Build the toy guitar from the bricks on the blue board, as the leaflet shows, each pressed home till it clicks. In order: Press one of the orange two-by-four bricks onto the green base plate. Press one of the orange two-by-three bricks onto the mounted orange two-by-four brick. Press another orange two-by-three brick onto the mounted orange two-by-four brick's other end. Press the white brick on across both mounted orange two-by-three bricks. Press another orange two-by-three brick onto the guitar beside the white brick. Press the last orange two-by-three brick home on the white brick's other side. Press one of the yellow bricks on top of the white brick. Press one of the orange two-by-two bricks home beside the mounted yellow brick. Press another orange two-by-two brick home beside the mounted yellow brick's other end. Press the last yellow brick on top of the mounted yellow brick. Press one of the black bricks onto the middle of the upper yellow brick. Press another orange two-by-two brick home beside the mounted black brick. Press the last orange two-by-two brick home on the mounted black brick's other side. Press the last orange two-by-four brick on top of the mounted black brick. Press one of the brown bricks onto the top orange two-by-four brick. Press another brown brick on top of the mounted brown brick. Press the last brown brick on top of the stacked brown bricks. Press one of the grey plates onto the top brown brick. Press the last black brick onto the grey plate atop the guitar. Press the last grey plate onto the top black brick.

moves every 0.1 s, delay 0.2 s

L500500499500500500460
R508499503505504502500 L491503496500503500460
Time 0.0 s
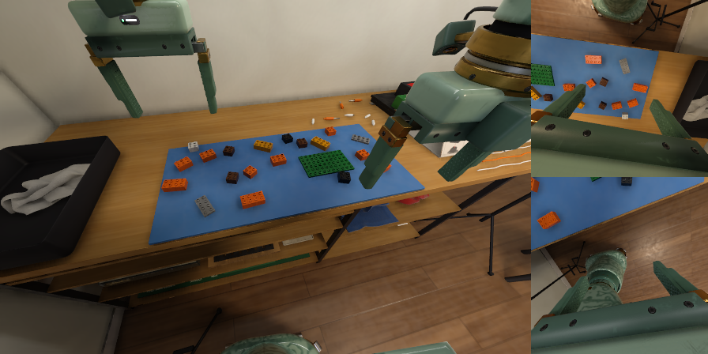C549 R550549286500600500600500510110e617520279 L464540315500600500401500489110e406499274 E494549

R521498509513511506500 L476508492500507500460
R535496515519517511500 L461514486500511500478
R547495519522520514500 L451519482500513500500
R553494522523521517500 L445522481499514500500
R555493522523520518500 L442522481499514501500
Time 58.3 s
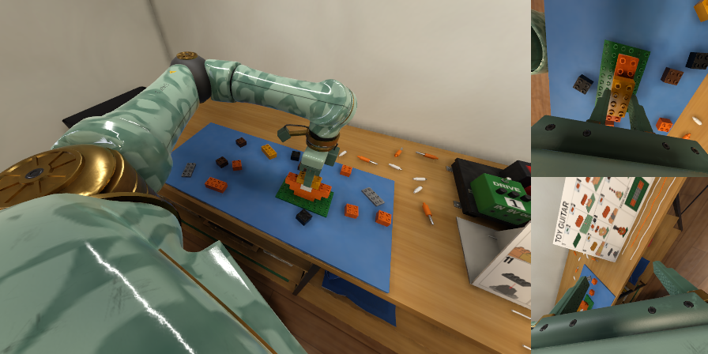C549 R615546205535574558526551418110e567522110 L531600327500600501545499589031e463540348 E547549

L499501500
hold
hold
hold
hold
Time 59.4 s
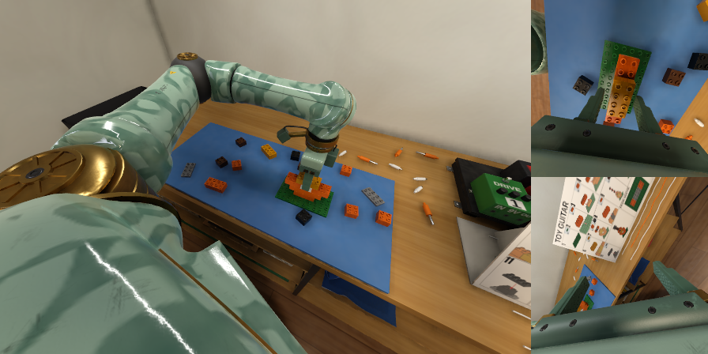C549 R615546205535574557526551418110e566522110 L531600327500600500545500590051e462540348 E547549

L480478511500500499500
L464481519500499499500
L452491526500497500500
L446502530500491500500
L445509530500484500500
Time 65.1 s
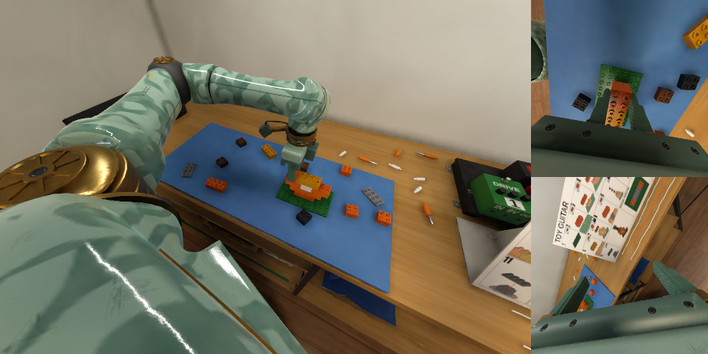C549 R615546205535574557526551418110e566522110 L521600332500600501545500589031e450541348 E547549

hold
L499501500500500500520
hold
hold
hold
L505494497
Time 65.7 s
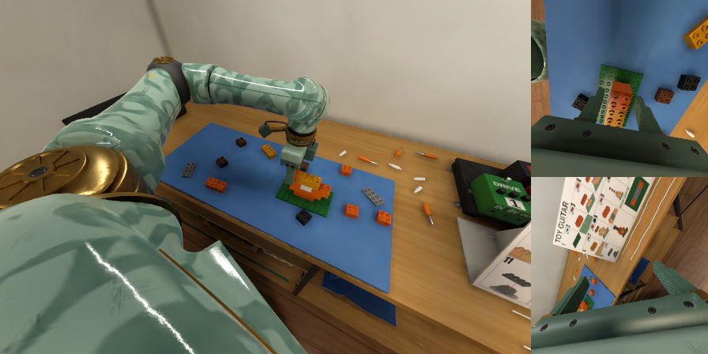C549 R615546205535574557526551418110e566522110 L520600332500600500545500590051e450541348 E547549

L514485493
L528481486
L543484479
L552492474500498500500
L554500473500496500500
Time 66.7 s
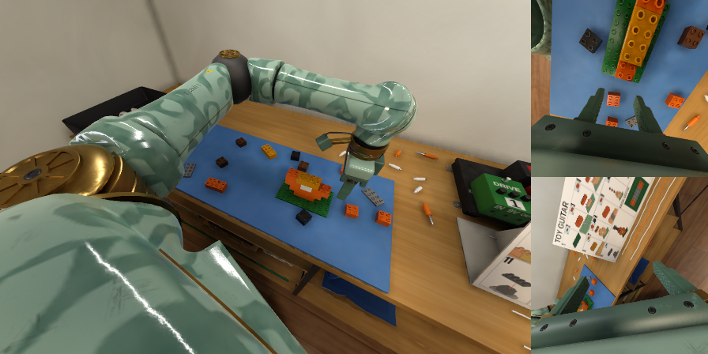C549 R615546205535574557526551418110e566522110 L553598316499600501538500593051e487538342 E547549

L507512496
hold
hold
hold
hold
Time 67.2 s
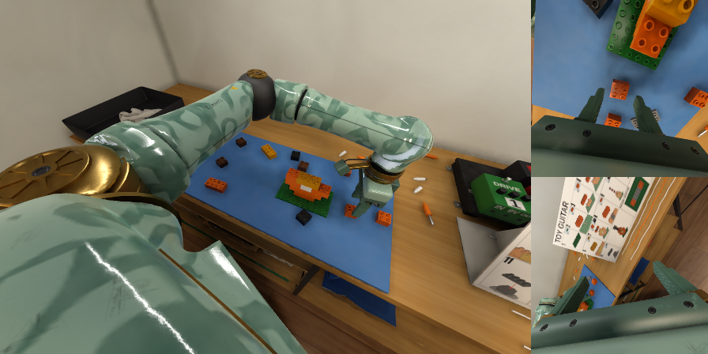C549 R615546205535574557526551418110e566522110 L562608311499600501531499595051e495544338 E547549

L500511500
L500521500
L500521500499500500500
L500513501
L499506500
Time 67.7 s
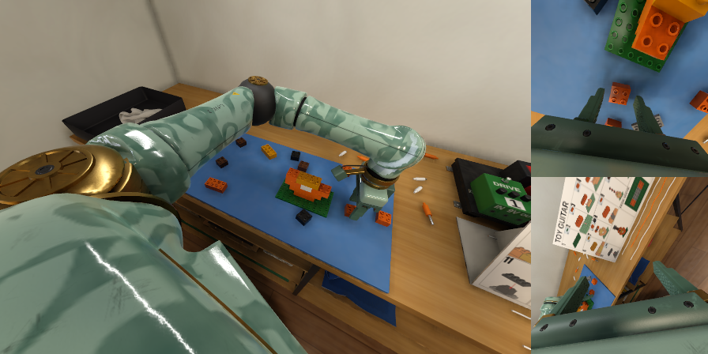C549 R615546205535574557526551418110e566522110 L562613312500600501531499595051e495547338 E547549

hold
hold
hold
L500499500500500500460
L500499500500500500460
L500500500500500500460
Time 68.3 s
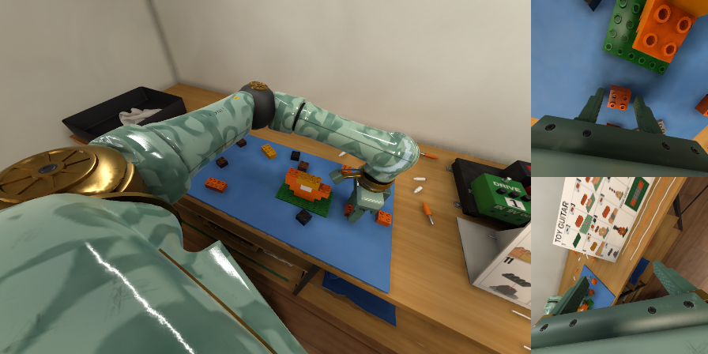C549 R615546205535574557526551418110e566522110 L562616312500600500531500595051e495550338 E547549

L499500500500500500490
L498493500500500500490
L496481501500501500490
L492467504500502500500
L484457507500504500500
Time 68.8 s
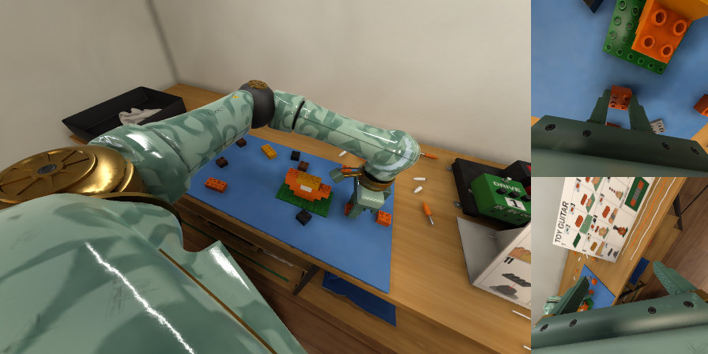C549 R615546205535574557526551418110e566522110 L561614312500600500531500595031e495549338 E547549

L475456512500505500500
L466462516500506500500
L465478516500507501500
L471498514500507501500
L482508509
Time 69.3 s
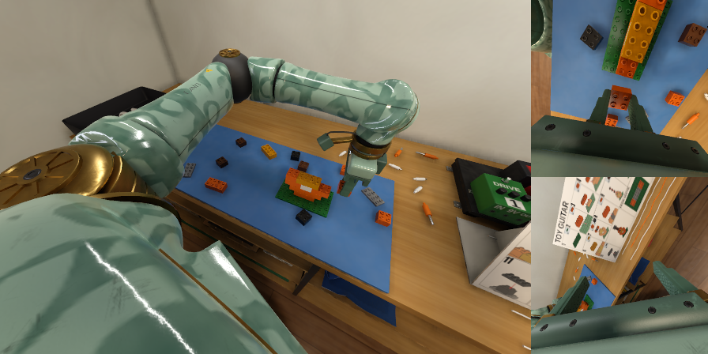C549 R615546205535574557526551418110e566522110 L550594318501600500539499592031e484537343 E547549

L492506504500502501500
L498501501
hold
hold
L497503502
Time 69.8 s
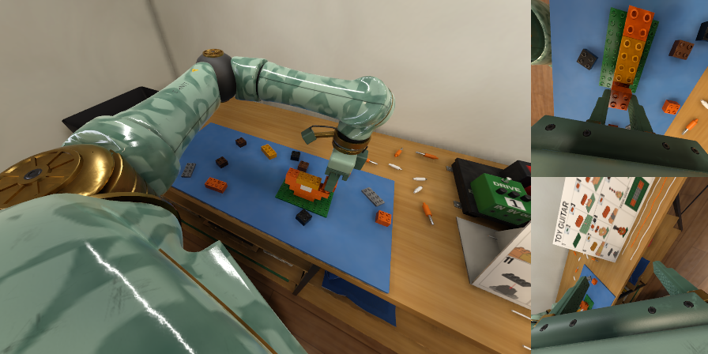C549 R615546205535574557526551418110e566522110 L543596321499600500545500590031e476538346 E547549

L494507504
L495508503
L497507501
L498504499
L498503498
L499507498
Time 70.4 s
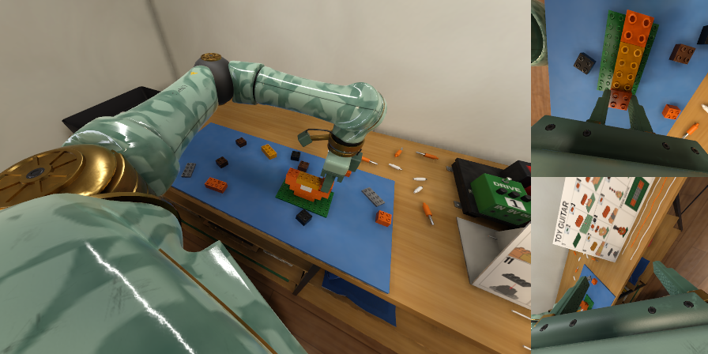C549 R615546205535574557526551418110e566522110 L542599322500600500544500590031e474540346 E547549

L499510499
L499511499
hold
L499508499
L499506499
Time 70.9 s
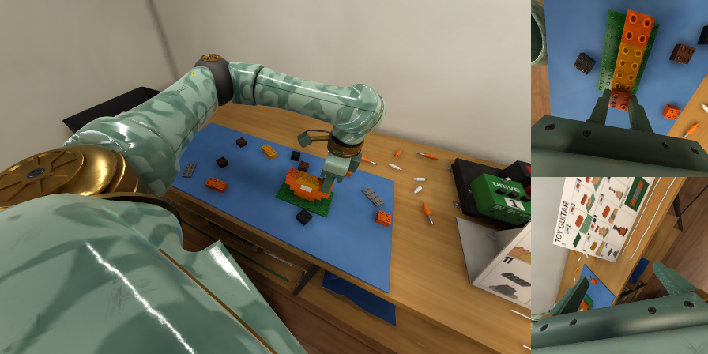C549 R615546205535574557526551418110e567522110 L542599322500600501544499590031e474540347 E547549

hold
hold
L499501500499500500519
hold
hold
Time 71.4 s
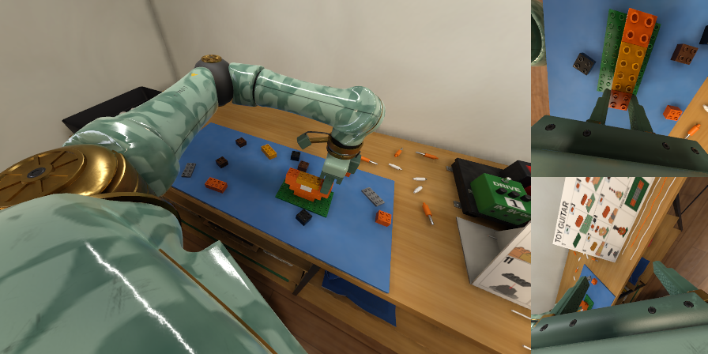C549 R615546205535574557526551418110e566522110 L542600322500600500544500590031e474540346 E547549

L500500499
L500496499
L498480502500502500500
L494465507501505500500
L482471525501509500500
L470487543500513500500
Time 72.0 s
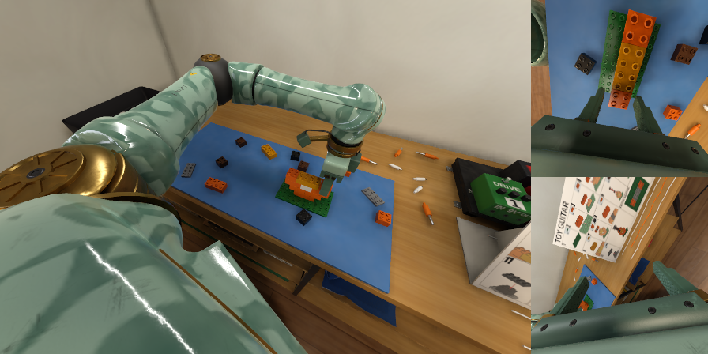C549 R615546205535574557526551418110e566522110 L541597322500600500545501589050e473539346 E547549

L462505555500514500500
L460515556500515500500
L460520555501516500500
L461520555501517500500
L460521556501516500500
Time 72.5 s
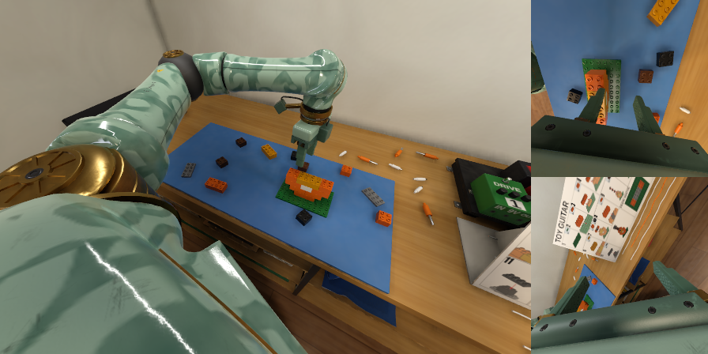C549 R615546205535574557526551418110e566522110 L527593343500600500564500577050e454540348 E547549

L461522555501515500500
L467523547501514500500
L476523535501512500500
L487516519501507500500
hold
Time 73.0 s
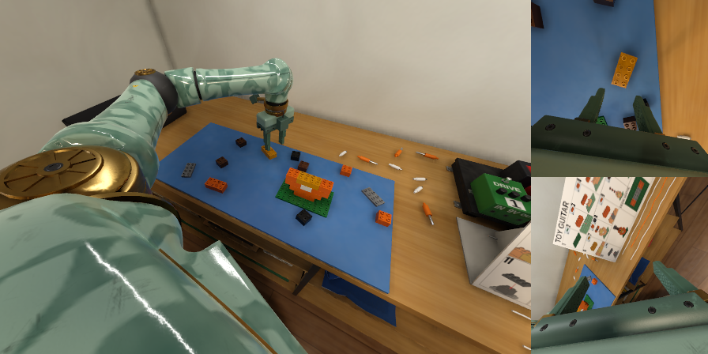C549 R615546205535574557526551418110e566522110 L507604371501600500583500556050e439547346 E547549

hold
hold
hold
hold
L501500500
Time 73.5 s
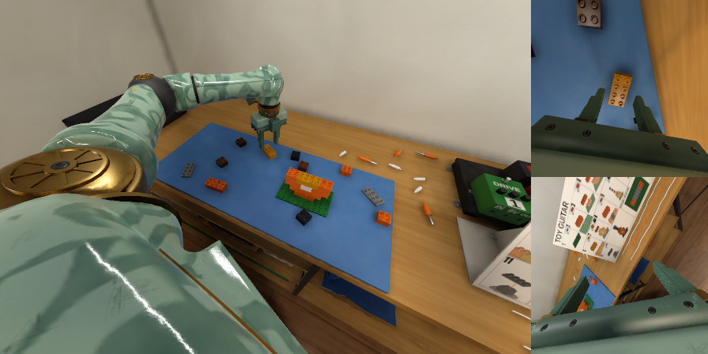C549 R615546205535574557526551418110e566522110 L504608376501600500586499551050e438548345 E547549

hold
hold
hold
L500511499
L500520499
L500520500
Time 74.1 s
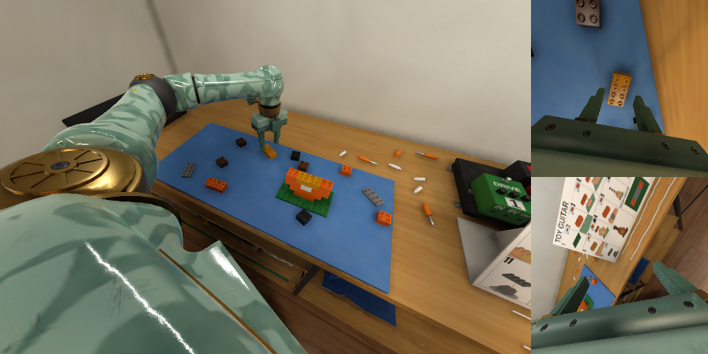C549 R615546205535574557526551418110e566522110 L504608376501600500586499551050e438549346 E547549

L500513500
L500506500500500500500
hold
hold
hold
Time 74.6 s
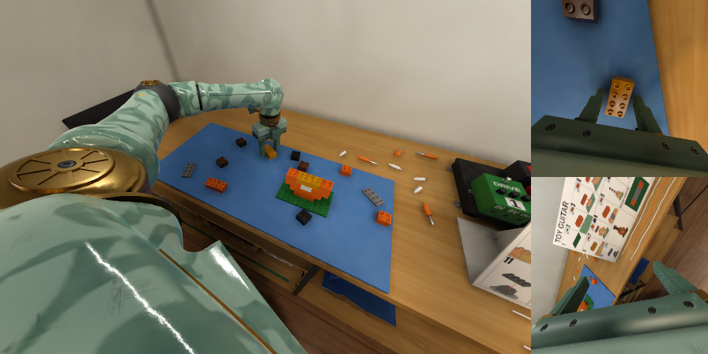C549 R615546205535574557526551418110e566522110 L504616376500600500586500551050e439551345 E547549

hold
L499499500
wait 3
L499499499500500500460
L499499499500500500460
L500499500500500500467
hold
L502492497
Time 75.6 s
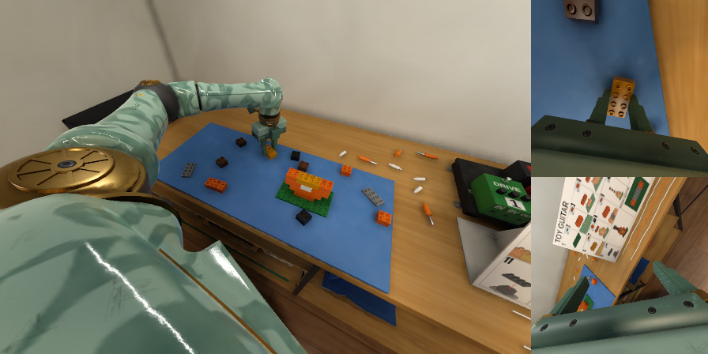C549 R615546205535574557526551418110e566522110 L504616376500600500586500551031e439551345 E547549

L504479491500498500500
L510470481500495500500
L518467467500490500500
L524469457499487500500
L526470453499485500500e516484505
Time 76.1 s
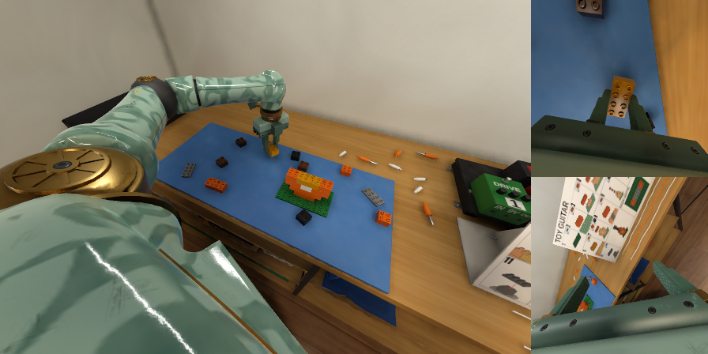C549 R615546205535574557526551418110e566522110 L506609372501600500585499553031e439549346 E547549

L527472452499483501500
L527473451499483501500
L528476449499483500500
L528481448499483500500
L525491453499485500500
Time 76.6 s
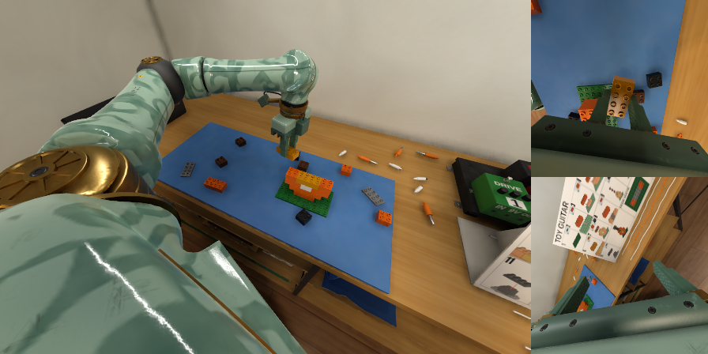C549 R615546205535574557526551418110e566522110 L519593348500600501567500574031e447540347 E547549

L520505463499486500500
L513510476499490500500
L506506489499495500500
L501501497
hold
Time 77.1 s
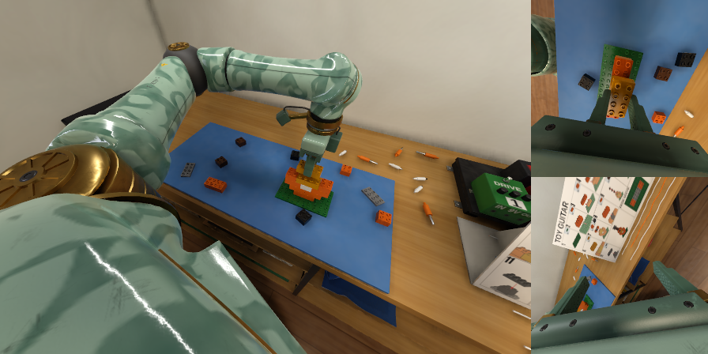C549 R615546205535574557526551418110e566522110 L530590327500600500545500589031e461536348 E547549

hold
L501506499
L501512499
L500509501501500500500
L499503502
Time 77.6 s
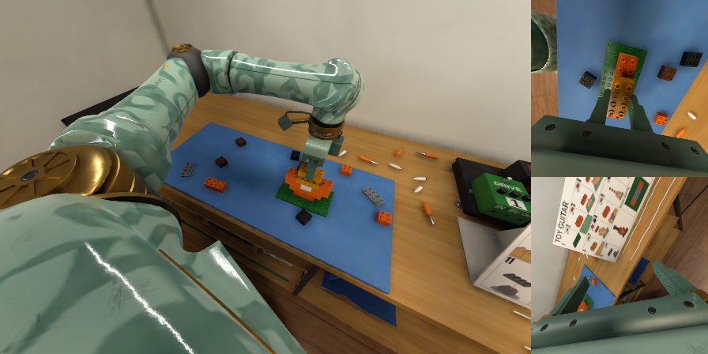C549 R615546205535574557526551418110e566522110 L531592326500600499544501590031e462536348 E547549

L498502501
L497503499
L498507499
L499513499
L499513500
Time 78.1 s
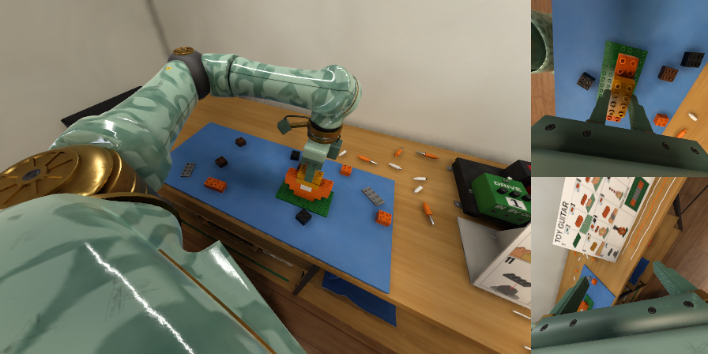C549 R615546205535574557526551418110e566522110 L531594327500600501544499590031e462538348 E547549

hold
L499506500
L499502500
L499501500
hold
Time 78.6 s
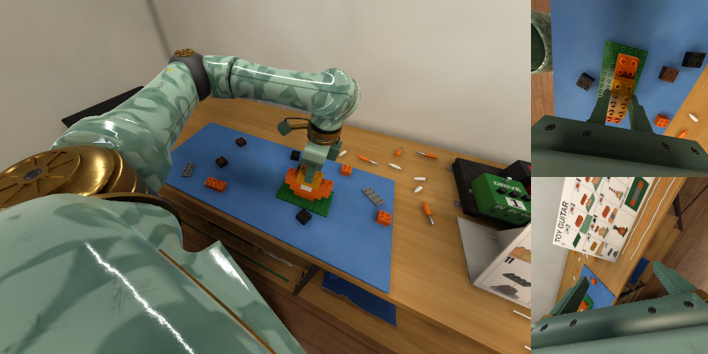C549 R615546205535574557526551418110e566522110 L531595327500600501544499590031e462538348 E547549

hold
L499501499499500500520
hold
hold
hold
L501492500500503500500
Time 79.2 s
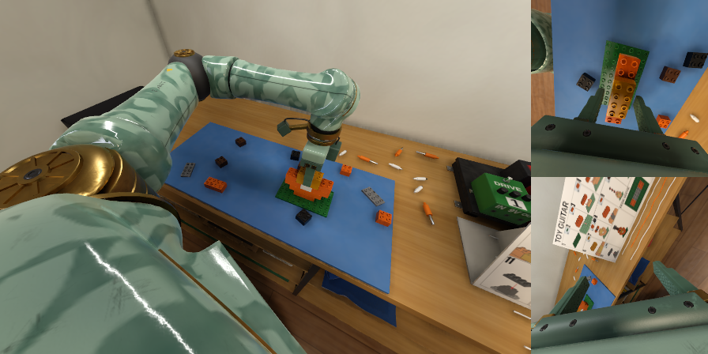C549 R615546205535574557526551418110e566522110 L531595326500600500544500590051e462538348 E547549

L502479498500507500500
L512476491500517500500
L527485481501528500500
L540499473501537500500
L544511470500542500500
